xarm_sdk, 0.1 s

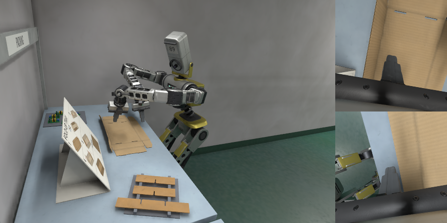R 345 44 47, -11 22 -97, 98 -12 -14, 0. L 540 65 89, 8 -34 -94, -98 12 -13, 0. Base. Camera 901 1179 615, -51 -78 -36, -85 52 9
right.set_servo_cartesian([345.0, 43.6, 47.2, -172.0, -11.9, 81.4])
right.set_gripper_position(0)
left.set_servo_cartesian([539.5, 65.2, 88.7, -172.0, -18.6, -99.6])
left.set_gripper_position(0)
base.move(0.0, 0.0, 0.0)

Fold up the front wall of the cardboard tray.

right.set_servo_cartesian([344.9, 43.8, 47.0, -172.0, -11.9, 81.4])
right.set_gripper_position(1)
left.set_servo_cartesian([506.2, 77.6, 74.7, -167.7, -23.1, -101.7])
